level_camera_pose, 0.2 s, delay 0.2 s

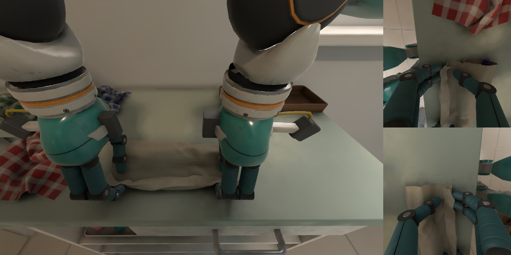R 59 229 129, 0 100 0, -1 0 -100, 21, tips 0 -20 146, 12 18 147, -12 18 147. L -130 227 126, -1 100 -2, 1 2 100, 21, tips 0 20 146, 12 -18 147, -12 -18 147. Base. Head 0 42. Camera 1050, 0 67 74, 100 0 0
R515557282500600500499500400021t500500500i500500500m500500500 L468557282499600498501502600021t500500500i500500500m500500500 B500500500 E500500

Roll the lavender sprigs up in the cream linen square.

R515557281500600491499491400026t500498500i500503500m500503500 L467557280499599489501511599026t500502499i500497500m500497500
